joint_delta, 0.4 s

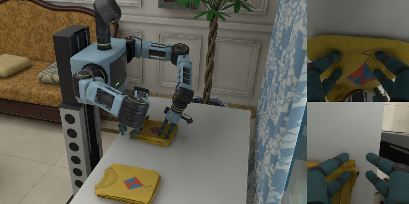R joints 89 33 -113 140 -93 71 106, 183 -79 796, -28 0 -96, -96 1 28, 28, tips 19 -22 131, 19 22 131, -19 22 131, -19 -22 131. L joints 87 14 -106 92 -72 79 -17, 344 -2 789, -37 0 -93, -1 -100 0, 58, tips 19 37 131, 19 -37 131, -19 -37 131, -19 38 131. Torso joints 617. Base. Camera 637 -1226 1623, -25 85 -47, 96 28 0

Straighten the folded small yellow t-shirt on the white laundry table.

R498500498498498499498499t500500499i500500500m500500500r500500500 L495493502465503509474501t500500500i500500500m500500500r500500499 B500500500
